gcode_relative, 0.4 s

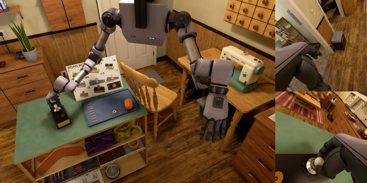R 419 -579 129, 1 1 -100, 32 -95 -1, 19, tips 14 30 124, 22 64 125, 5 63 125, -12 43 56, -28 39 51. L 592 425 470, 0 0 -100, -100 0 0, 96, tips 15 12 123, 26 -105 124, 5 -106 125, -16 -106 122, -40 -102 103. Base. Camera 1105 357 1050, -71 -29 -65, -34 94 -5

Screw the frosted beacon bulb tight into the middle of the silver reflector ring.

T1 G91 G1 X-0.2 Y-0.7 Z-0.5 A-0.2 B0.0 C-45.3 S4.4
